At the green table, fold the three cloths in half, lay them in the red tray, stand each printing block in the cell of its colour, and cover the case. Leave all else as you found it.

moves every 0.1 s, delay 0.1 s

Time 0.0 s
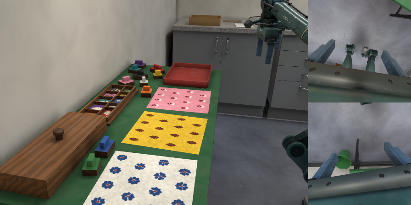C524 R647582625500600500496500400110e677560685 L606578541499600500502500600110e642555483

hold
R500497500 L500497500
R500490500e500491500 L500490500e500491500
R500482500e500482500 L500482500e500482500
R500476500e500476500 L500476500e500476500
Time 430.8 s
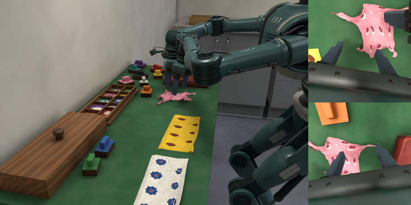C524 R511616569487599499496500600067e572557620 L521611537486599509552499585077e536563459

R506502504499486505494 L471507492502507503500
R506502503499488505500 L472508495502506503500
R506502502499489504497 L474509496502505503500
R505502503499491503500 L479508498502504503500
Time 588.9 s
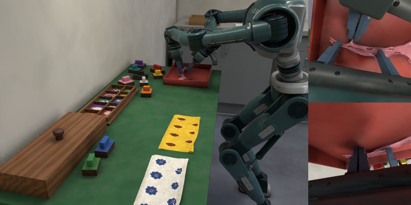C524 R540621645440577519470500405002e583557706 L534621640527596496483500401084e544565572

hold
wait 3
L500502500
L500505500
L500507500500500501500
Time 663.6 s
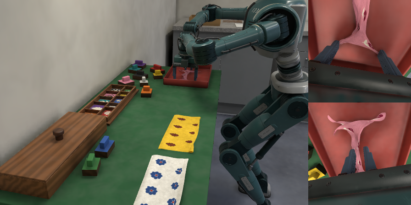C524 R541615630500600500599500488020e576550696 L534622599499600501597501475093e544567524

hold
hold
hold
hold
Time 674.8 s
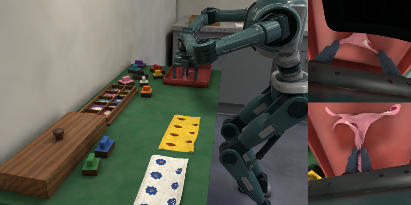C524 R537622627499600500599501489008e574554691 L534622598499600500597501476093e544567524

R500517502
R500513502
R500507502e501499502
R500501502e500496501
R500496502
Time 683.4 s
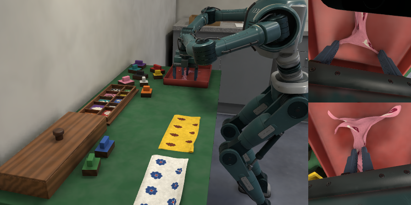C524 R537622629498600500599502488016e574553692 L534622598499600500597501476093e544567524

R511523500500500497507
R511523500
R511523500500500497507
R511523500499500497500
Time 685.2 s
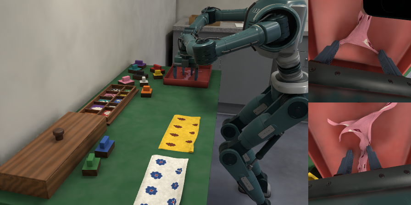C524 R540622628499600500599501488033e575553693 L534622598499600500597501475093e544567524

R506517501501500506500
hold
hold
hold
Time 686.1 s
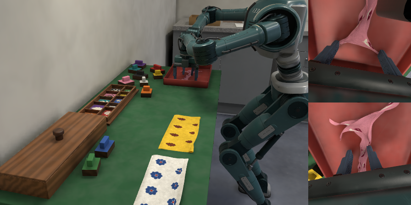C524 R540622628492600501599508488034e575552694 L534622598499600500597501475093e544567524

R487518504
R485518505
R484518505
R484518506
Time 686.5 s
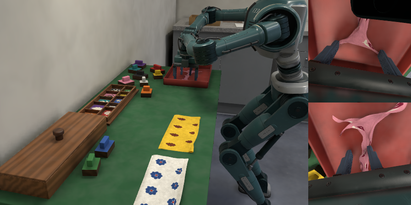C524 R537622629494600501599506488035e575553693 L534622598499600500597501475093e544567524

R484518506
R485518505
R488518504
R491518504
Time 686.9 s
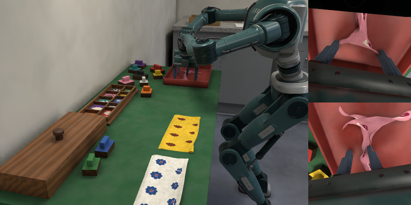C524 R534622629494600501599506488035e574553692 L534622598499600500597501475093e544567524

hold
hold
hold
hold
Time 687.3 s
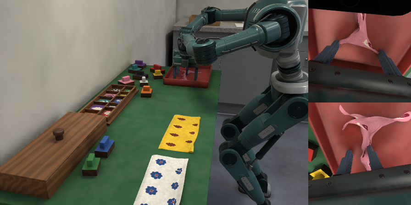C524 R533622629494600501599506488035e574553692 L534622598499600500597501475093e544567524

R497514502500500503503 L501517499
R499510501500500502500 L501511499
R501505500500500499500 L501504500
R502499500499499498500 L500497500
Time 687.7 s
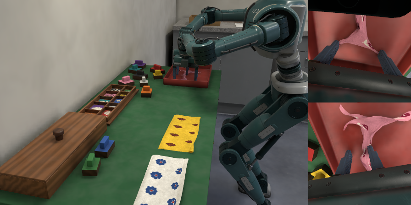C524 R533622629494600501599506488038e574553692 L534622598499600500597501475094e543567524

R501491500499498497500 L500489500500499499497
R499484500498496496503 L500483500501496499500
R496484502497492497500 L502483500503491499500
R495487504496487499506 L503487499504486499500
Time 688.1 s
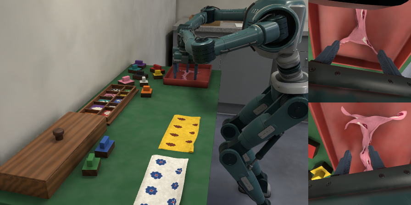C524 R533617629500600498600500493041e574552692 L534617598500600501598500479091e543565524

R494489506495484500500 L505489499505483500500e503495490
R494491506495483500505 L506491498505482500497
R496495505495484499500 L506494499505482500507
R497498503495484499504 L506498500505482500500
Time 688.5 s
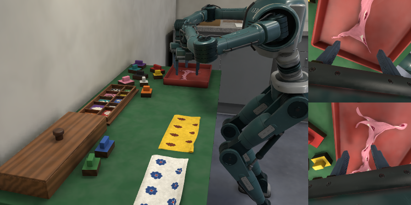C524 R531612632502600492599500516052e575550695 L536612598499600508600501504088e544563520

R498499502495485499500 L506500501505483501500
R499500501495485498503 L506500502505483502497
R500501501496486497500 L507500504505484502500
R500501501496487498504 L507501506505485502500
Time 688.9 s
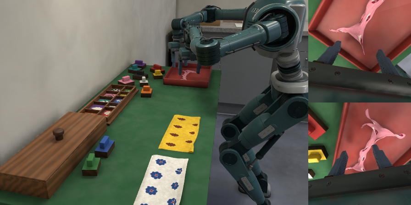C524 R530611633507599485593499537059e576551696 L539611598494599515596501529085e546565516

R500501500496488498500 L507501506505486502500
R500501500496488498503 L507501506505485502497
R500500500496487498500 L506501507504485502500
R500500501496487498504 L506501508504485502500
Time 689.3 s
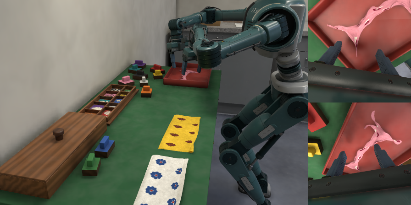C524 R530611633513597482584499554066e576553696 L542611601487597520587501549082e547567515

R500501501495487498500 L505500509505485502500
R500501500495486497505 L504500510505484502496
R499501499496485496500 L502501511504483503500
R498501498497484496505 L502501512504483505497
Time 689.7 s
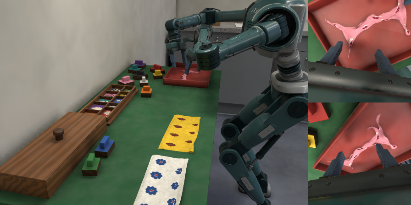C524 R530611633521595478572500570075e575555694 L543611605479595522573500568078e547570518

R498502496497483495500 L502502513503482506500
R498502495497484495505 L502503515503482505500e495507524
R497503494497484495500 L502503516503483505500e495507526
R497504494497485496504 L502503515503484505496e497508525
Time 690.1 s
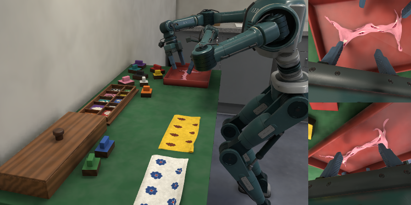C524 R529612631533592480553499585085e572556687 L544612611466592520553501585075e545573527

R497504493497486496500 L502503513503485504500
R498504494498487497503 L502504512503486504500
R499504494499489497500 L501504510502488504500
R500504495499491497503 L500504509501490504497
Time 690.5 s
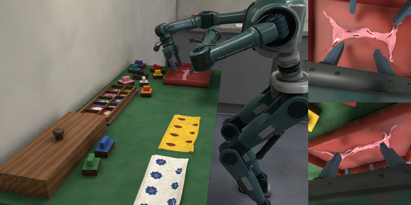C524 R528613628542590485535500594092e569557678 L545613616457589515534500594071e544576537

R500504495499492497500 L499504509501492504500
R500504495499493498500 L499504508501494504500
L499502504501496503500
hold
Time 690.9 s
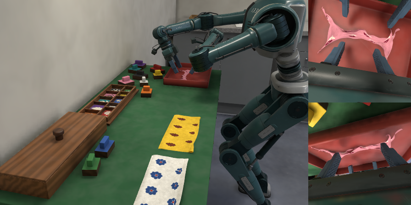C524 R528615626547588488524500597095e567558670 L545615620450586512523501597068e545579544

R500500500500500500500
hold
R501500500500500500495 L500501500500500500495
R505501499500500499500 L499501501
R509501499500500498489 L499501502500500500489
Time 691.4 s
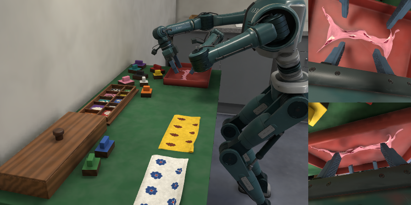C524 R529615626547588488524500597090e567558670 L544615620450586511523500597063e545579545

R512502498499500498500 L498500503
R513502497499500498494 L497501503500500501493
R513503498499500497500 L496501503501500502500
R511504498500500497494 L496502503501500502494
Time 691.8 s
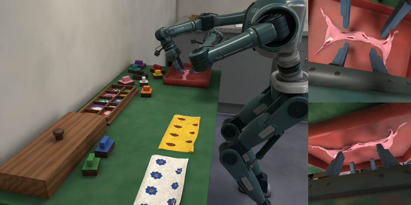C524 R534616625550586487524501597077e568560673 L543615621449585511523500597049e545579545

R509504498500500497500 L495502502
R507505498 L495502502500500501500
R506508499499500499500 L494504501500500502500
R505511499 L493506502
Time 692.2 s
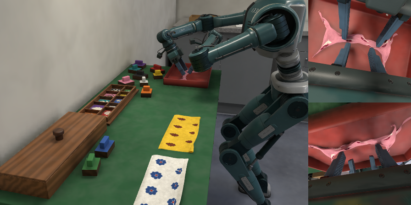C524 R537618624552584487524500597071e569561675 L541616622447584512523500597043e545579545

R503511499 L494506502
R500509499 L495505501
hold
R500505500500500500500
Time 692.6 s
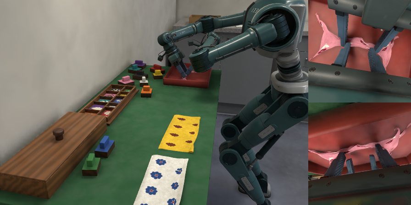C524 R538621624553584487524500597072e569563675 L539618622446583512523501597043e545580545

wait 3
R500507500
R500509500
R500512500
R500514500
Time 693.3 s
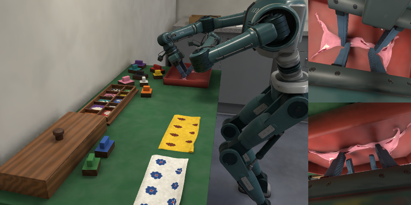C524 R538621624553584487524500597072e569563674 L539618622446583512523500597043e545580545

R500516500
R500518500 L499501500500500500500
hold
hold
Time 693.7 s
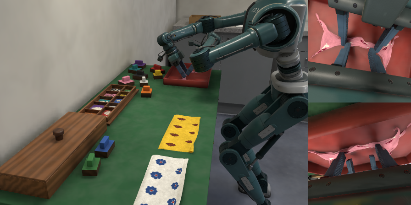C524 R538621624554583487524500597072e569563674 L539618622446583512523501597043e545580545

L498501501
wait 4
L495501501
L492502502500501500503
R501519500 L491502502
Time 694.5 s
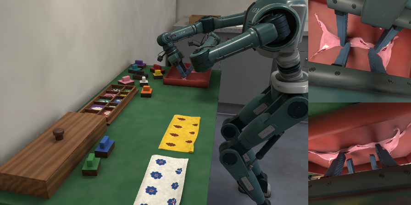C524 R538621624554583487524500597072e569564673 L538618623446583512523501597044e545580545

L492503501500501500496
L493504501e498497498
L494506502
L496507502
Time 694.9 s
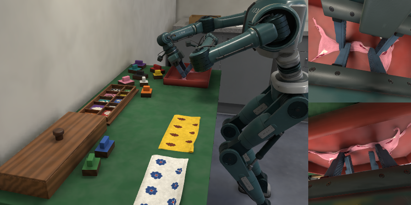C524 R538621624554583487524500597072e569564673 L536619623446583513524501597042e545579544

L498508501
hold
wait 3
L498506500
R501520501 L498509500
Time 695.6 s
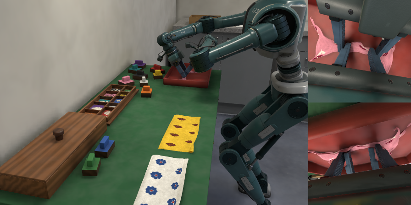C524 R538621624554583487524500597072e569564673 L535621623445583513524500597042e545580544

L499511500
R501521500 L499514500
R501522500 L499517500
L499519500
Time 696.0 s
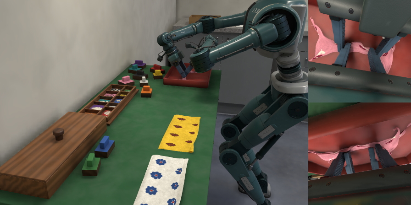C524 R538621624553584487524500597072e569564673 L535621623444582513524500597042e545580544

L499520500
hold
hold
hold
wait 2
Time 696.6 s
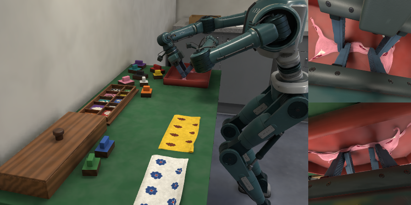C524 R538621624553584487524500597072e569564673 L535621624443581514524500597042e545580544

hold
L501520499
L504520498499500496500
L506520498
L509520497499500495504
L511520497
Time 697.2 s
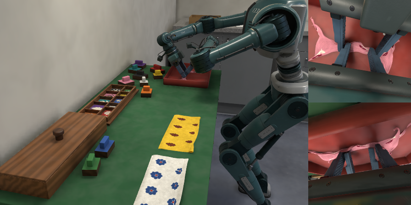C524 R538621624553584487524500597072e569564673 L536621623442580514523500597042e545581544

L511520496
R501523501 L512520496498501494497
L512520496
L512520496
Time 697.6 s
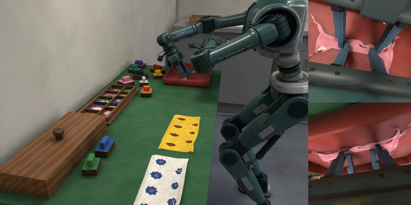C524 R538621624554583487524500597072e569564673 L538621623442580514524500597043e546581544

L512520496
L512520496
L512520496498500494503
L513520495e503505498
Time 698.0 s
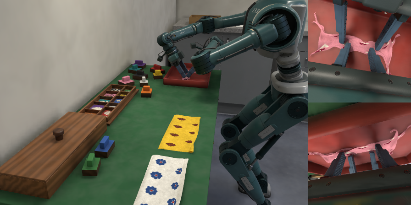C524 R538621624554583487524500597072e569564673 L541621622442580514524500597043e546582544

L513520495
L510520496
hold
hold
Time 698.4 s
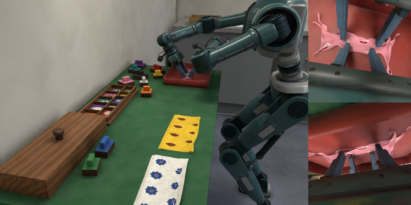C524 R538621624554583487524500597072e569564673 L542621622441580514524500597045e546582545

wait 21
R498523502
hold
hold
hold
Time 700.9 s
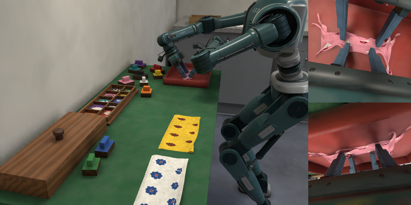C524 R539621624555583487523500597072e569564673 L543621622442580514523500597045e546582545

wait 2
L508520497498500494503
L510520497498500494506
L511520496
L512520495498501493504
L513520495
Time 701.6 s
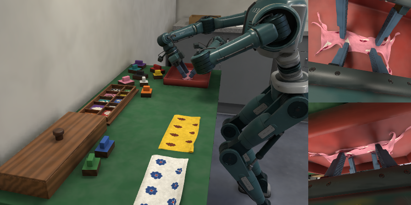C524 R539621624555583487523500597072e569564673 L544621622441580514523500597050e546582545

L513520495498500493504
L513520495
L512520494499499493503
L513520495
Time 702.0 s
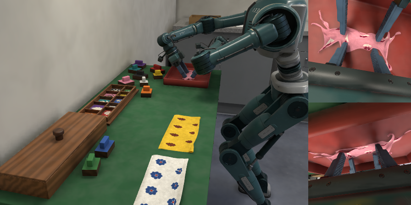C524 R539621624555583487523500597071e569564673 L546621621442580514524501597056e547583546

L513520494499499492503
L514520494
L513520494
L512520495
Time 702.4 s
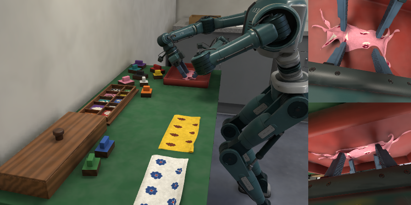C524 R539621623555583487523500597071e569564673 L548621621442580513524502597062e547584546

hold
hold
hold
hold
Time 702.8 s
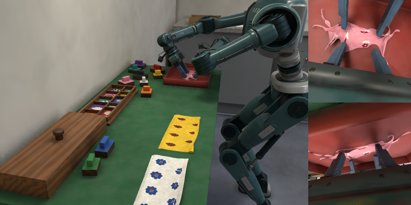C524 R539621623555582487523500597071e569564672 L549621621442580513524502597062e547584547

hold
hold
hold
L508520496
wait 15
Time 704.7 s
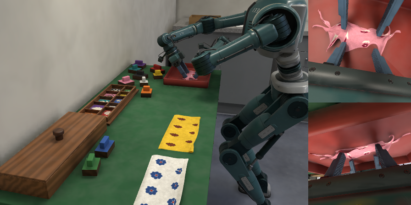C524 R539621623555582487523500597071e569564672 L550621620442580513524502597062e547584547

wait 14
L504518498
L501515499
L498512500500500493500
L496508501
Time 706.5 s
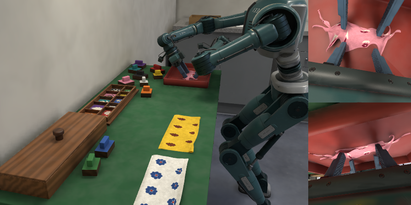C524 R539621623555582487523500597071e569564672 L550621620444582513525502597062e547584546

L495504501500499494500
L496500501500499493500
L497495501500500493500
L498491501499500493500
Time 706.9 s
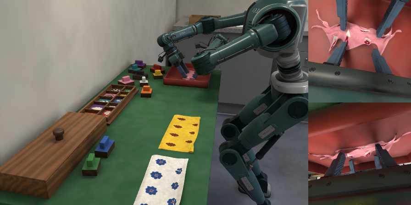C524 R539621623555582487523500597071e569564672 L549620621449585512525501597062e547583546

L498491501498500492500e495491501
L499492500498500490500e494487501
L499493500497500489500e492482501
L500494500497500490500e491480499
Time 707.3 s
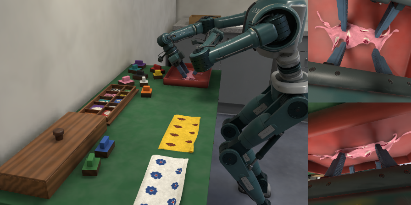C524 R539621623555582487523500597071e569564673 L549616621460591510525500597062e545580546

L500498500498500493500e495487500
hold
hold
hold
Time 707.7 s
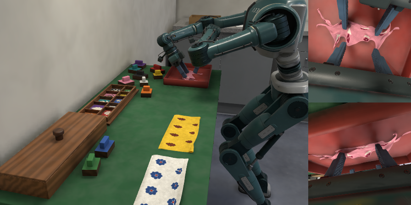C524 R539621623555583487523500597071e569564672 L550614620467594508525500597062e543574546

L497502501
hold
hold
hold
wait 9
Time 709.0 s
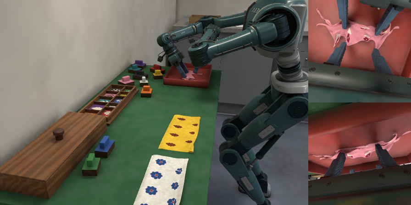C524 R538621623554583487523500597071e569564672 L549614621467594508525500597062e543575546

hold
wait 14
L498502496500498498492e499497496
L498502491499496495480e498495491
L497503487499495493500e499496488
